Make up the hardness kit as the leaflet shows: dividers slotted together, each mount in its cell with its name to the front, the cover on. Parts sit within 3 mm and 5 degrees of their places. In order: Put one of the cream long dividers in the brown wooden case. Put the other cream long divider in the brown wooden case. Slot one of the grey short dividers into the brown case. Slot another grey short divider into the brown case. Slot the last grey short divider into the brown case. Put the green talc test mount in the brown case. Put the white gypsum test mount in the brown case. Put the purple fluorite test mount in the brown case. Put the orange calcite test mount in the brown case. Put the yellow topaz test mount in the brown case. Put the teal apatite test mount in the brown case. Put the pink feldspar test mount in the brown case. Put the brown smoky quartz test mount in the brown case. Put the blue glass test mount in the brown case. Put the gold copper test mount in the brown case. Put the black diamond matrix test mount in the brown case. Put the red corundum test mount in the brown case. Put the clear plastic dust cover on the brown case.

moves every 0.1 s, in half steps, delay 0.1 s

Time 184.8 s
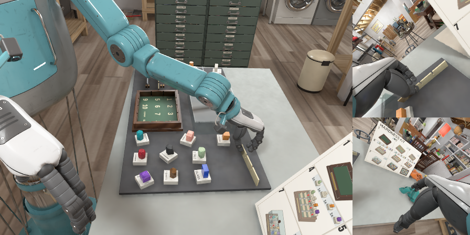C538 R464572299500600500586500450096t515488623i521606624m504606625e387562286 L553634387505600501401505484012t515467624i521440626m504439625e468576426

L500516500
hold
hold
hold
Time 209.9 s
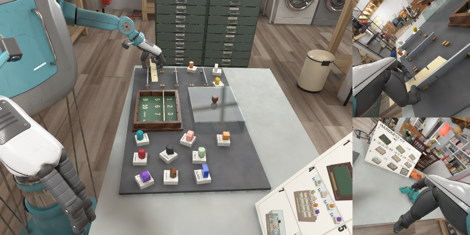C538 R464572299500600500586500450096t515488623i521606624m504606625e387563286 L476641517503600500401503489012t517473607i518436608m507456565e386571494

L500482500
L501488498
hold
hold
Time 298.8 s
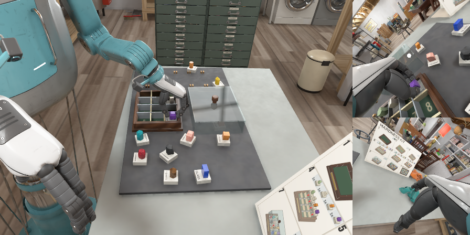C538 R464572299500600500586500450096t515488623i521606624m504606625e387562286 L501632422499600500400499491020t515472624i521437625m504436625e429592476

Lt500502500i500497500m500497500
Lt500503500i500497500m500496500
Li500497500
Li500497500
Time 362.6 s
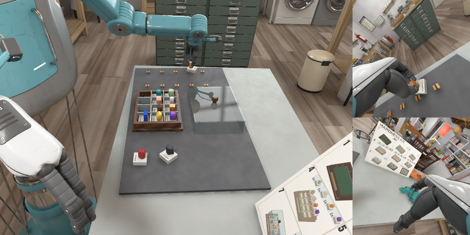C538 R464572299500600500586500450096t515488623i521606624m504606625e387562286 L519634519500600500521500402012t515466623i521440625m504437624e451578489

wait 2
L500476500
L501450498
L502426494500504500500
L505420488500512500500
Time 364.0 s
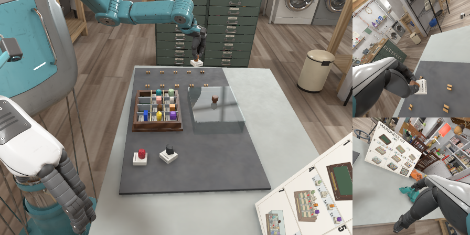C538 R464572299500600500586500450096t515488623i521606624m504606625e387562286 L521616494500600500434500424011t516465623i521441625m504438625e436573502

L463500398497598500500e446470538
L452498393497598500500e453462539
L436498390497598500500e459456539
L426500387497598500500e472450539
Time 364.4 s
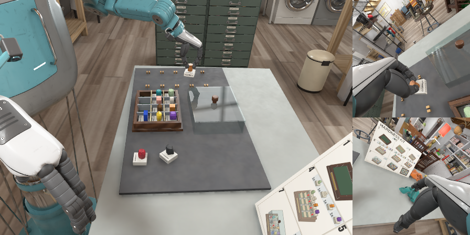C538 R464572299500600500586500450096t515488623i521606624m504606625e387562286 L511616472499600500401499486011t516465623i521441625m504439625e426566510

L414500385497596500500e487444536
L405500383496594502500
L403500389497588503500
L407504400499578502500
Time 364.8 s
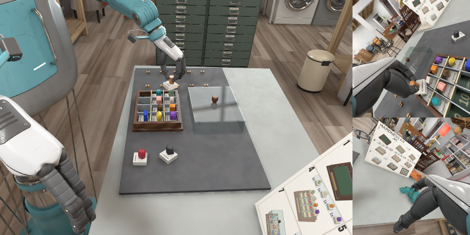C538 R464572299500600500586500450096t515488623i521606624m504606625e387562286 L495616451498600499410499544011t516465623i521441625m504439625e425557515

L420508418499562502500
L433514437497548503500
L453514457499534502500
L471512473499522502500
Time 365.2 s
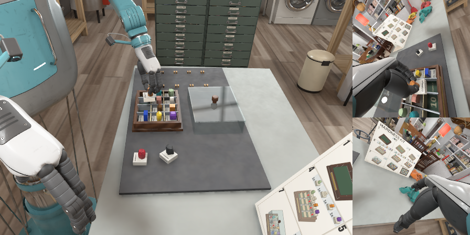C538 R464572299500600500586500450096t515488623i521606624m504606625e387562286 L479618435498600500437498577011t516465623i521441625m504439625e433552517

L488506487
hold
L500500500
hold
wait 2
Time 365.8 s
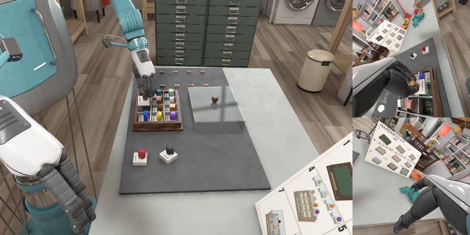C538 R464572299500600500586500450096t515488623i521606624m504606625e387562286 L476619432497600500442498581011t516465623i521441625m504439625e435552517

hold
L500506500500502500500
L498512499498504499500
L498516499
L501518498
L501520498
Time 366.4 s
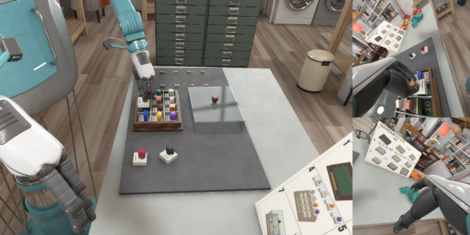C538 R464572299500600500586500450096t515488623i521606624m504606625e387562286 L476621432498600499443499582011t516465623i521441625m504439625e435553516

L500518500
L500520500
L500522500
L500522500
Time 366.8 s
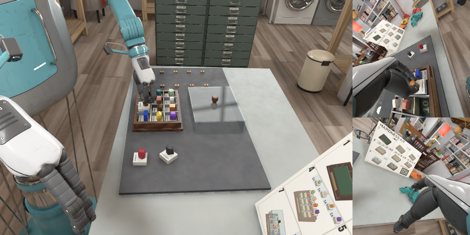C538 R464572299500600500586500450096t515488623i521606624m504606625e387562286 L476626432498600499443499582011t516465623i521441625m504439625e434556515

L500522500
L500518500
L500514500
L500508500
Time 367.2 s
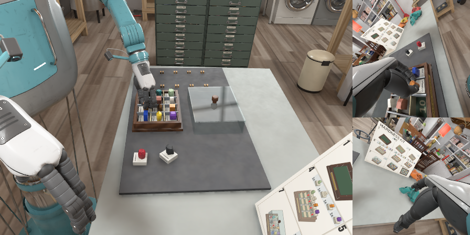C538 R464572299500600500586500450096t515488623i521606624m504606625e387562286 L476630432498600499443499582011t516465623i521441625m504439625e434558514

L500504500
L500502500
hold
hold
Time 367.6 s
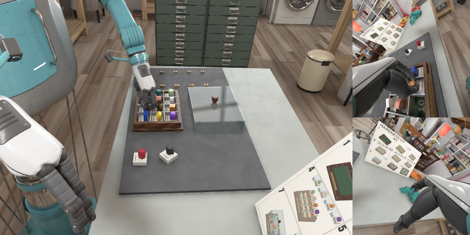C538 R464572299500600500586500450096t515488623i521606624m504606625e387562286 L476631432498600499443499582011t516465623i521441625m504439624e434559514

Lt501496499i500503499m500501499
Lt499500500i500500501m500500501
Lt500501500i500499500m500499500
Lt500502500i500498500m500498500
Lm500497500
Li500498500m500498500
hold
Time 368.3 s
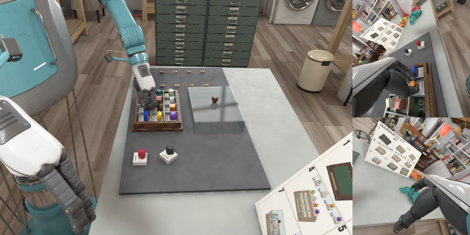C538 R464572299500600500586500450096t515488623i521606624m504606625e387563286 L476631432498600499443499582016t516468624i521438625m504437624e434559514

Lm500498500
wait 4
Lm500500501
hold
L500490500t500505500i500496500m500496501
L500470500t500506500i500495500m500494501
L501454498500502500500m500496500
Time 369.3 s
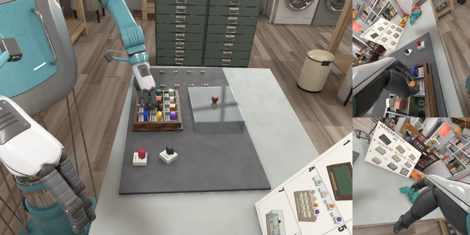C538 R464572299500600500586500450096t515488623i521606624m504606625e387563286 L476630432498600499443499582018t516469624i521437625m504435625e434558514

L502450494500506500500t500503501m500499500
L510462479500518500500i500499500m500501500
L522482456500538500500e586480482
L532496441500552500500e586512460
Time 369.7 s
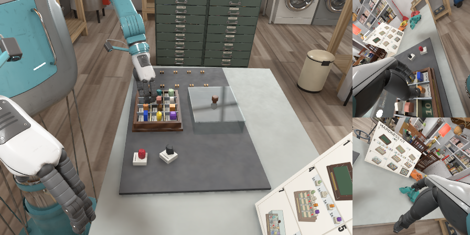C538 R464572299500600500586500450096t515488623i521606624m504606625e387562286 L477621430498600499448499586027t515474624i521432625m504431625e440552516

L537500435500558500500e562550445
L534500429498560499500e542580428
L536500423498566499500e536598405
L545502407498580499500e547606361
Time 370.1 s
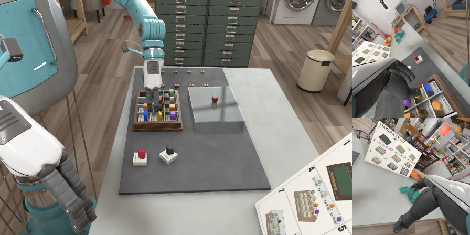C538 R464572299500600500586500450096t515488623i521606624m504606625e387563286 L485621415498600501491499600027t515474625i521432625m504432625e455566499

L551508391498592499500e570580331
L551518388498594499500e585536323
L548524404500584497500
L534524432497560497500
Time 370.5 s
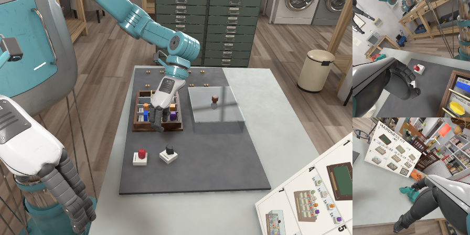C538 R464572299500600500586500450096t515488623i521606624m504606625e387562286 L495624393499600501553500585027t515474625i521432625m504432625e471576464

L522520461498536499500
L510512485500516497500
hold
hold
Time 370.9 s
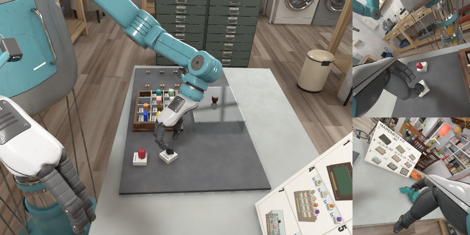C538 R464572299500600500586500450096t515488623i521606624m504606625e387562286 L499627386500600500572500570027t515474625i521432625m504432625e475575454

hold
hold
L503510500
L503518500
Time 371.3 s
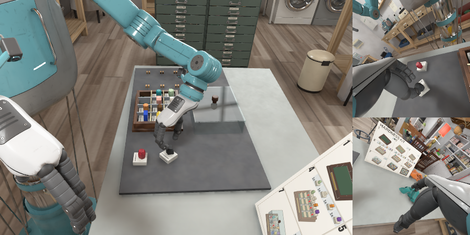C538 R464572299500600500586500450096t515488623i521606624m504606625e387562286 L499627386500600500571500570027t515474625i521432625m504432625e475575454

L502524501
L502526501500498500500t500497500i500502500m500503500
L500522500t500496499i500501500m500501500
L498516499500500500500t500492498i500504499m500502499
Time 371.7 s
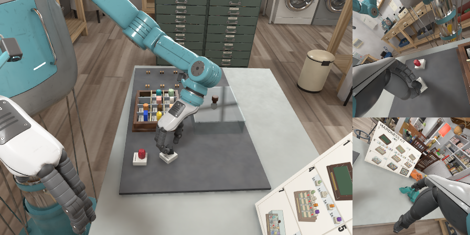C538 R464572299500600500586500450096t515488623i521606624m504606625e386562286 L500632386500600500570500571025t516473625i521433625m504433625e474576453

Lt500499500i500499500m500501500
L500502500t500497500i500502500m500502500
Lt500495499i500503500m500503500
Lt500498500i500503500m500504500
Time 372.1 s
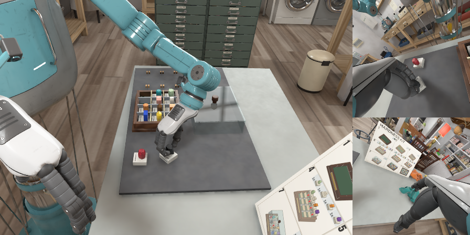C538 R464572299500600500586500450096t515488623i521606624m504606625e387562286 L499634386500600500571500571019t516469624i521434625m504435625e474576453

Lt499498500i500503500m500505500
Lt499504501i500498500m500505500
Lt500502500i500499500m499500500
Lt500497499i500502499m500500499
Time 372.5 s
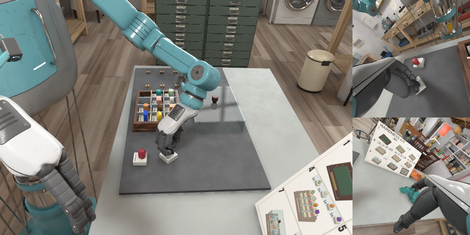C538 R464572299500600500586500450096t515488623i521606624m504606625e386562286 L499634386500600500571500571015t515468624i521437625m504439626e474576453

Lt501493498i500505499m500501499
Lt500496500i500503500m500501500
Lt500497500m500501500
Lt500497499m500501499
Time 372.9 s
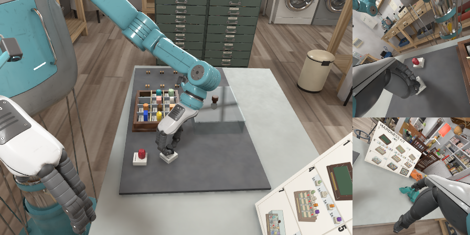C538 R464572299500600500586500450096t515488623i521606624m504606625e387562286 L499634386500600500571500571014t515467624i521438625m504439625e474576453

Lt500495498i499503499m500502499
hold
L500496500t500494499i500504499m500503500
L500474500
L500448503
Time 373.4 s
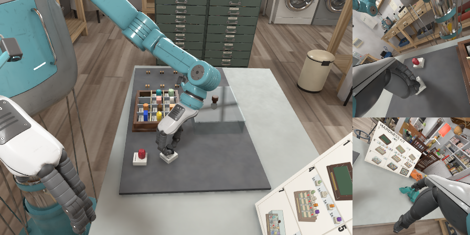C538 R464572299500600500586500450096t515488623i521606624m504606625e387562286 L499634386500600500571500571013t515466624i521438625m504439625e474576453

L494430516500506500500m500503499
L485428540500514500500
L469452576502528501500t501493498i499505499
L458480608500540503500t501492498m501504499
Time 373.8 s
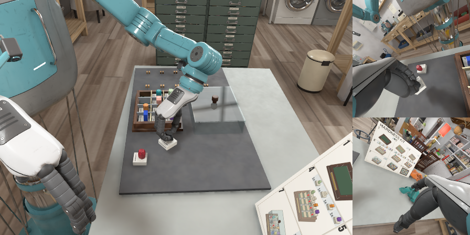C538 R464572299500600500586500450096t515488623i521606624m504606625e386562286 L497619392501600500575500566013t515466624i522438625m504440626e475573463

L449496630500548503500t501491497i499506498m501504498
L445500639500550503500t501490497
L443502644502552501500i500506498m500504498
L446502641502552501500
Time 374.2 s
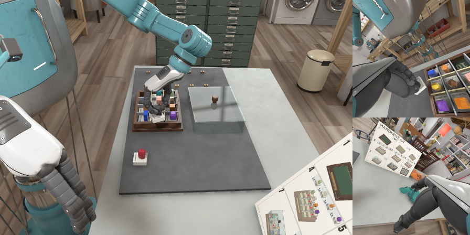C538 R464572299500600500586500450096t515488623i521606624m504606625e386562286 L488618415500600500591500541012t515466624i521439625m504440625e471570479

L452504622502544504500
L462506594502534504500
L478506557502522501500
L489506528502510501500
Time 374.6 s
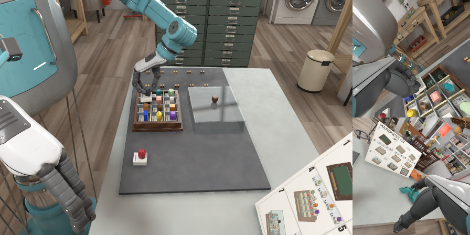C538 R464572299500600500586500450096t515488623i521606624m504606625e386562286 L477619442500600501600500509012t515466624i521439625m504440625e465558498

L498504509502504501500
hold
L500500500
hold
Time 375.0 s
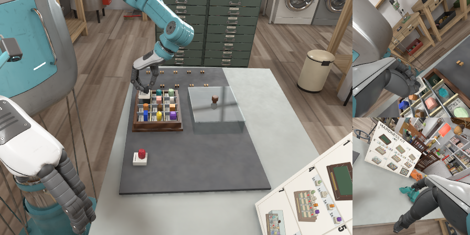C538 R464572299500600500586500450096t515488623i521606624m504606625e386562286 L476619444499600501600501506012t515466624i521439625m504440625e465558498

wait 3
L499504502496496499500
L497508503493494496500
L497512503493494496500
L499518502494496498500
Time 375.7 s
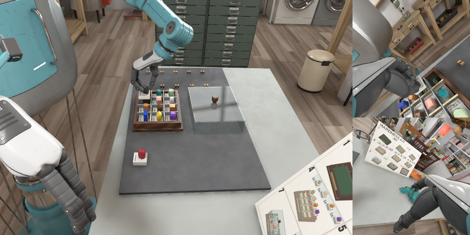C538 R464572299500600500586500450096t515488623i521606624m504606625e387562286 L476621444501600498600499508012t515466624i521439625m504440625e464557500

L500520500
L500520500
L500520500
L498522499
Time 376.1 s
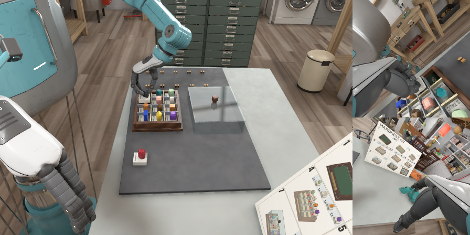C538 R464572299500600500586500450096t515488623i521606624m504606625e387562286 L476624444501600496600499510012t515466624i521439625m504440625e463558500

L497522500
L499522502
L502518501
L501514498
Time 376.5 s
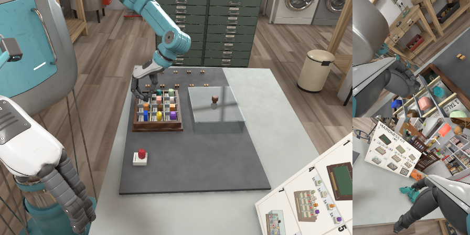C538 R464572299500600500586500450096t515488623i521606624m504606625e387562286 L476629444501600496600499510012t515466624i521439625m504440625e462560499

L501508498
L500506500
hold
hold
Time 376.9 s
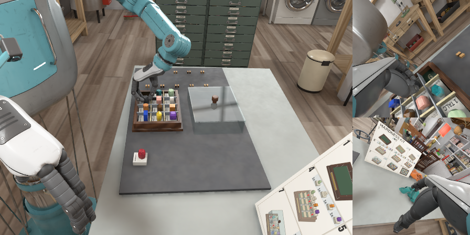C538 R464572299500600500586500450096t515488623i521606624m504606625e387562286 L476631444501600496600499510012t515466624i521439625m504440625e462561499

hold
Lt501495499i500503499m500502499
Lt500501500i500501500m500501500
Li500499500m500499500
Lt500502500i500498500m500498500
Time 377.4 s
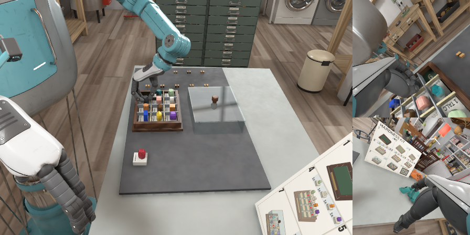C538 R464572299500600500586500450096t515488623i521606624m504606625e386562286 L476631444502600496600499510013t515467624i522438625m504439626e462561499

Lt500503500i500498500m500498500
Lt500504500i500497500m500497500
Lt500506501i500497500m500497500
Lt500506501i500498500
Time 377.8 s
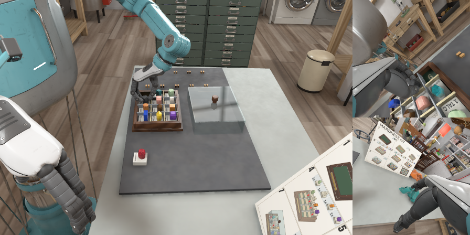C538 R464572299500600500586500450096t515488623i521606624m504606625e386562286 L476631444502600496600499510018t515468623i522434625m504436626e462561499

Lt500506501i500501500
Lt500506501i500501500
L502492501t500509501i500498500m500496500
L500470500t500505500
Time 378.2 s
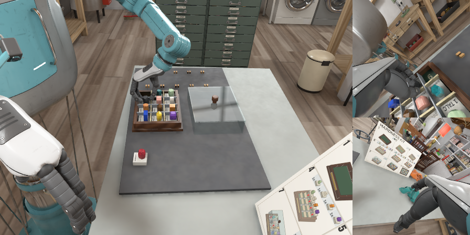C538 R464572299500600500586500450096t515488623i521606624m504606625e387562286 L476631444501600496600499510025t515474624i522434625m504434626e462561499

L500452497t500501500i500497500
L499448492t500499500
L502460470
L503480437502500501500
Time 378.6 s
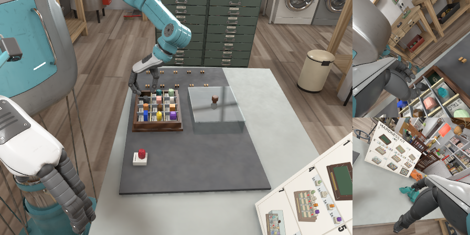C538 R464572299500600500586500450096t515488623i521606624m504606625e387562286 L476621442502600496600499510030t515476624i522431625m504431626e464558499

L506496400502502501500
L508500367502504501500e542560389
L508502349502506501500e550546367
L509502345503506500500e552526358
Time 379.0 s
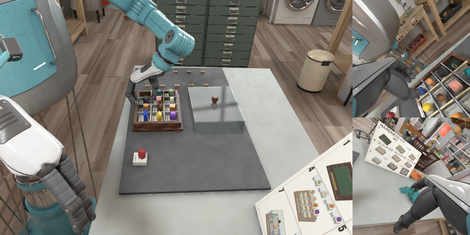C538 R464572299500600500586500450096t515488623i521606624m504606625e387562286 L478621416500600498600500507030t515476624i522431625m504431626e472570478

L508510349503504500500e539516355
L507524356503504500500
L505530380
L503528419
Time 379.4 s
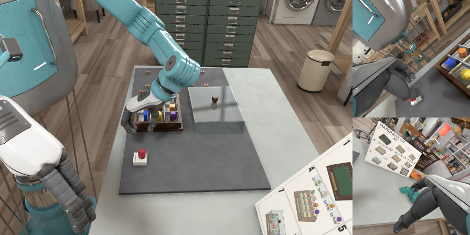C538 R464572299500600500586500450096t515488623i521606624m504606625e387562286 L479624389500600500600500504030t515476624i522431625m504431626e477572454

L502520457498500499500
L500510484
hold
hold
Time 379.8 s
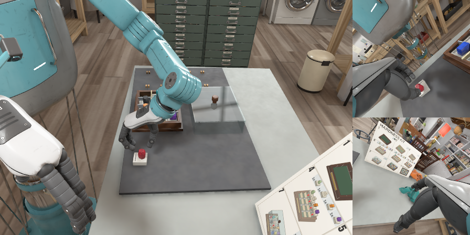C538 R464572299500600500586500450096t515488623i521606624m504606625e387562286 L480627381500600500600500504030t515476624i522431625m504431626e477572441

hold
hold
L501510498
L503520500500498500500
L501528498
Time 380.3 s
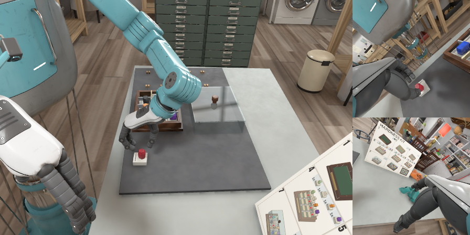C538 R464572299500600500586500450096t515488623i521606624m504606625e387562286 L480629381500600500600500504030t515476624i522431625m504431626e476573441

L500530500t500497500i500502500m500504500
L500524500t500496499m500502499
L500516500t501492498i499504499m500503499
L500508500t500499500i499500500m500501500
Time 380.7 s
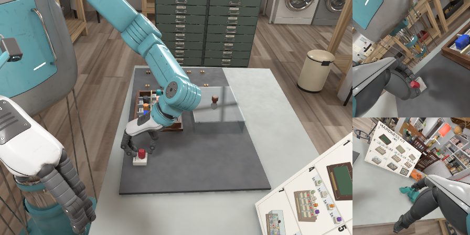C538 R464572299500600500586500450096t515488623i521606624m504606625e387562286 L480633381500600500600500505026t515473624i522433625m504433626e476574440

Lt500498500i500502500m500502500
Lt500495499i500503499m500503499
Lt500498500i500503500m500504500
Lt500498501i500503501m500504501
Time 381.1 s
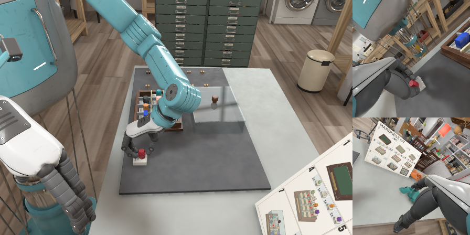C538 R464572299500600500586500450096t515488623i521606624m504606625e387562286 L480634381500600500600500505020t516469624i521435625m504435625e475574440

Lt500503501i500498501m500499501
Lt500498499i500500499m500499499
Lt500494498i500502499m500500499
Lt501489497i500507498m500505498
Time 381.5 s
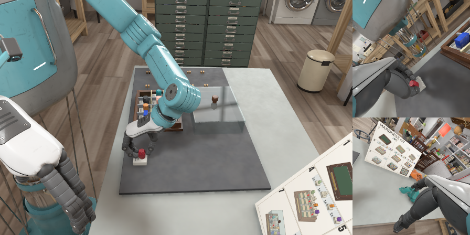C538 R464572299500600500586500450096t515488623i521606624m504606625e387562286 L480634381500600500600500505018t516469624i521435625m504436625e475574440

Lt500492499i500506499
Lt500495499i500505499m500504499
hold
Lm501502500
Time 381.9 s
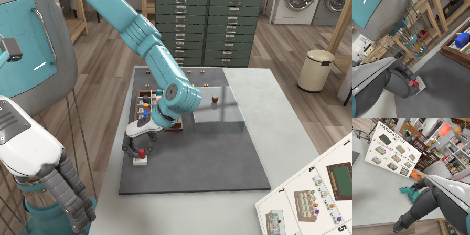C538 R464572299500600500586500450096t515488623i521606624m504606625e387562286 L480634381500600500600500505015t515468624i521437625m504437625e475574440

hold
L500496500
L500474500
L500448503
L500432513
